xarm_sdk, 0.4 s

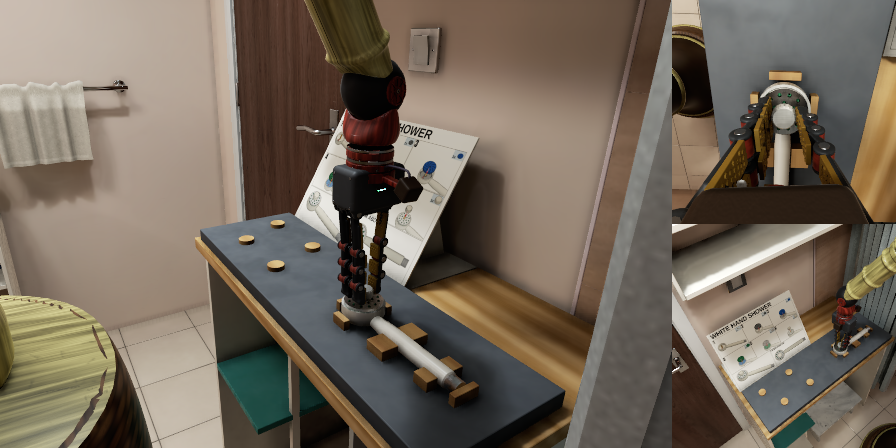R 536 73 87, 0 0 -100, 100 2 0, 27. Camera 134 -407 422, 55 75 -36, 81 -58 2
arm.set_servo_cartesian([536.2, 73.2, 86.8, -179.8, 0.0, 91.0])
arm.set_gripper_position(171)

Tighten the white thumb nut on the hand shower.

arm.set_servo_cartesian([536.3, 73.3, 87.1, -179.6, 0.2, 37.0])
arm.set_gripper_position(135)
